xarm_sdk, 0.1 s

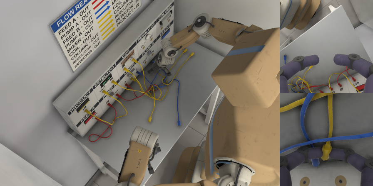R 505 -393 2, 40 -23 -89, 51 86 1, 8, tips 0 -13 130, 0 11 129. L 334 180 232, 9 -11 -99, 77 64 0, 22, tips 0 20 130, 0 -19 131. Base. Camera 134 492 1390, 25 -44 -86, -93 -35 -9
right.set_servo_cartesian([505.2, -392.7, 2.1, 179.6, 27.1, 149.2])
right.set_gripper_position(51)
right.move_thumb(0.0, -12.8, 129.7)
right.move_index(0.0, 11.3, 128.8)
left.set_servo_cartesian([333.6, 179.8, 231.6, 179.8, 8.1, 129.9])
left.set_gripper_position(148)
left.move_thumb(0.0, 19.6, 129.7)
left.move_index(0.0, -19.0, 130.8)
base.move(0.0, 0.0, 0.0)

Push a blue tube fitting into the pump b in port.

right.set_servo_cartesian([500.5, -375.5, 0.4, 179.7, 27.1, 148.2])
right.set_gripper_position(0)
right.move_thumb(0.0, 0.2, 121.7)
right.move_index(0.0, -6.7, 118.9)
left.set_servo_cartesian([333.8, 180.1, 231.4, 179.8, 8.1, 129.9])
left.set_gripper_position(149)
left.move_thumb(0.0, 20.2, 129.9)
left.move_index(0.0, -18.8, 130.7)
base.move(-0.1, 0.0, 0.0)
